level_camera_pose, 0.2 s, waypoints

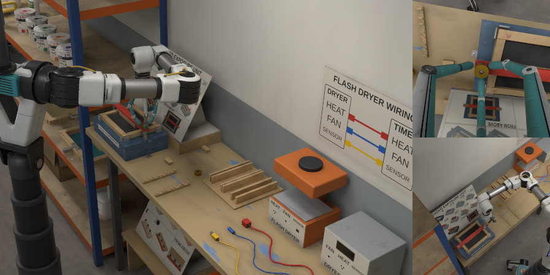R -232 1188 2142, 0 100 1, -20 -1 98, 35, tips 0 -24 200, 20 12 200, -20 12 200. Base. Camera 1331, 1 50 86, 100 -1 0
R442797785500600501480499598035t500500500i500500500m500500500 B500500500

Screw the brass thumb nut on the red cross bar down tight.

R442797785500600501479499598035
